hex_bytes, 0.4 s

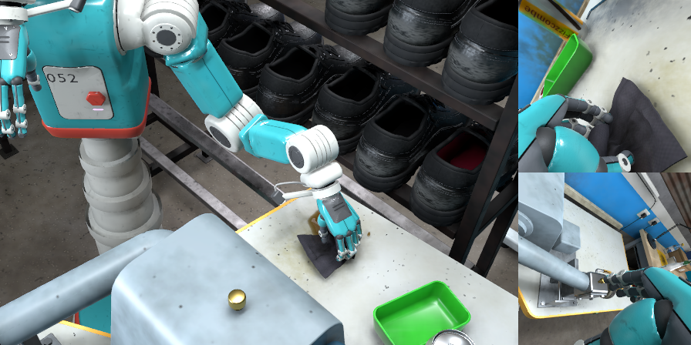R -251 442 524, 0 100 0, 0 0 -100, 63, tips 10 -8 81, 14 69 82, 3 70 83, -8 70 80, -19 69 68. L 120 779 590, 1 100 -2, -56 2 83, 29, tips 10 -12 82, 14 -51 83, 3 -50 82, -8 -45 80, -18 -47 72. Camera 1550, 0 72 69, 100 -1 0

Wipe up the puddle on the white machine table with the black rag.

8008008008008008000008008008008008008008008008008008008008008008006418A47FB8008008008BC800800800800800800800800800800800800800800800
